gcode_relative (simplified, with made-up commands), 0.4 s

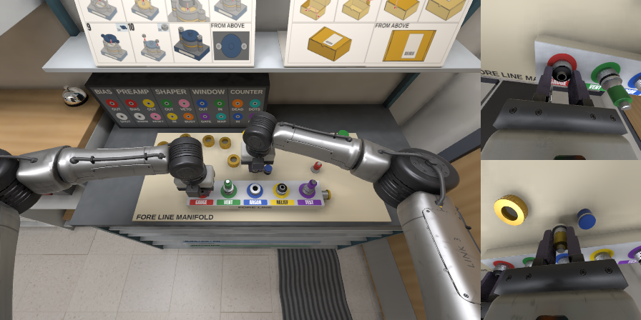R 536 -48 66, 0 0 -100, 0 -100 0, 21. L 449 120 76, 0 0 -100, 0 -100 0, 30. Base. Head 0 59. Camera 228 1 605, 52 0 -85, 0 -100 0

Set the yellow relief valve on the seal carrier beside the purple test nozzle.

T1 G91 G1 X-48.5 Y-47.5 Z49.0 A0.0 B0.0 C0.0 S0.4
T2 G91 G1 X4.0 Y1.8 Z11.1 A0.0 B0.0 C0.0 S42.9
